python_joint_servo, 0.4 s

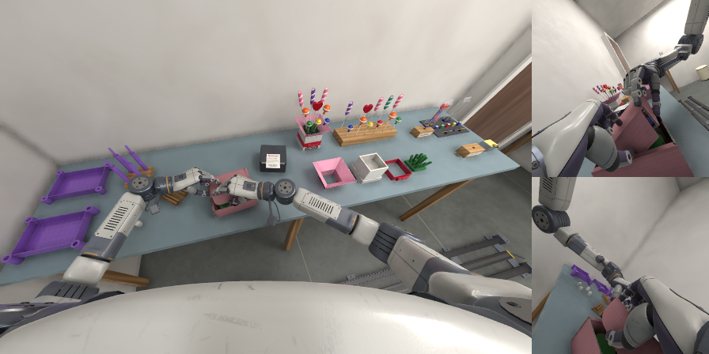R joints 32 21 -65 92 117 -24 -81, 432 151 117, 9 73 -68, 8 67 74, 37, tips 14 10 124, 15 80 126, 6 44 74, -10 40 66, -21 40 59. L joints 5 38 -10 90 114 -61 -74, 487 203 94, 13 -63 -77, -41 67 -62, 28, tips 15 -17 124, 15 -77 126, 7 -44 75, -10 -40 66, -22 -39 59. Torso joints 766. Base. Head 0 54. Camera 122 0 667, 59 0 -81, 0 -100 0
right.servo_j([0.557, 0.369, -1.137, 1.609, 2.038, -0.422, -1.407])
right.gripper.move(0.037)
right.move_thumb(0.014, 0.010, 0.124)
right.move_index(0.015, 0.080, 0.126)
right.move_middle(0.006, 0.044, 0.074)
right.move_ring(-0.010, 0.040, 0.066)
right.move_little(-0.021, 0.040, 0.059)
left.servo_j([0.090, 0.670, -0.182, 1.566, 1.983, -1.067, -1.286])
left.gripper.move(0.028)
left.move_thumb(0.015, -0.017, 0.124)
left.move_index(0.015, -0.077, 0.126)
left.move_middle(0.007, -0.044, 0.075)
left.move_ring(-0.010, -0.040, 0.066)
left.move_little(-0.022, -0.039, 0.059)
torso.move(0.766)
base.move(0.000, 0.000, 0.000)
head.move(0.002, 0.944)

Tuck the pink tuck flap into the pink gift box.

right.servo_j([0.653, 0.390, -1.257, 1.626, 1.959, -0.322, -1.256])
right.gripper.move(0.021)
right.move_thumb(0.012, 0.020, 0.123)
right.move_index(0.015, 0.079, 0.125)
right.move_ring(-0.010, 0.040, 0.065)
left.servo_j([0.091, 0.666, -0.184, 1.556, 1.982, -1.070, -1.293])
left.gripper.move(0.038)
left.move_thumb(0.015, -0.009, 0.124)
left.move_index(0.015, -0.078, 0.126)
left.move_little(-0.021, -0.039, 0.059)
head.move(0.004, 0.943)
